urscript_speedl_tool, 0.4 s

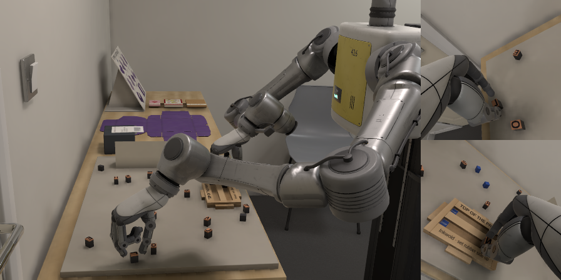R 56 518 1264, 0 100 0, -99 0 -12, 4, tips 16 35 134, 17 64 136, 7 48 74, -11 44 66. L -149 531 885, 0 100 0, 93 0 36, 12, tips 15 -31 134, 17 -70 135, 7 -47 80, -11 -44 72. Base. Camera 577, 1 31 95, 100 -3 0

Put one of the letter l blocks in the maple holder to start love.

speedl(in_tool([-0.003, 0.001, 0.022, 0.00, 0.00, 0.02]), a=5) # right
rq_move(255) # right
set_thumb([0.000, 0.000, 0.000]) # right
set_index([0.000, 0.000, 0.000]) # right
set_middle([0.000, 0.000, 0.000]) # right
set_ring([0.000, 0.000, 0.000]) # right
speedl(in_tool([-0.001, -0.001, 0.012, -0.01, 0.00, 0.00]), a=5) # left
rq_move(226) # left
set_thumb([0.000, 0.000, 0.000]) # left
set_index([0.000, 0.000, 0.000]) # left
set_middle([0.000, 0.000, 0.000]) # left
set_ring([0.000, 0.000, 0.000]) # left
set_base([0.000, 0.000, 0.000])
